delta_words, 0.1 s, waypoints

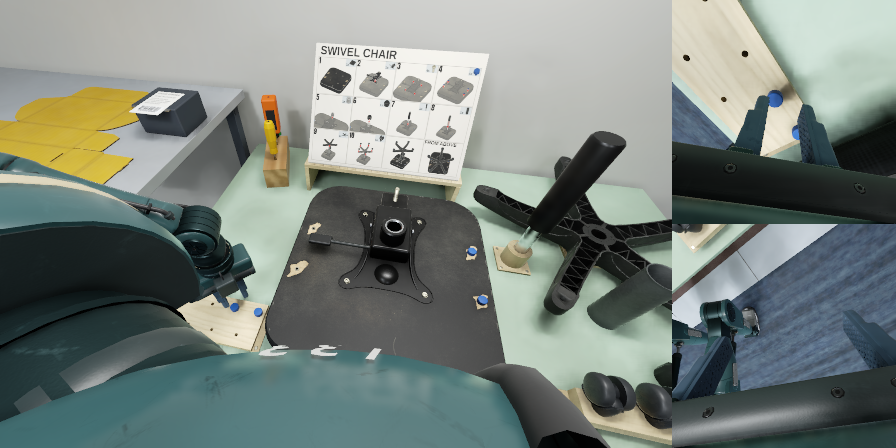R 484 335 -98, -1 100 -1, 85 0 -53, 110. L -211 532 278, 0 100 0, 84 0 55, 30. Base. Head 32 48. Camera 586, 0 74 67, 100 0 0

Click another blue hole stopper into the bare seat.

R right 0 tipright 1 L left 6 down 26 near 8 tipaway 0 B500500500 E498500
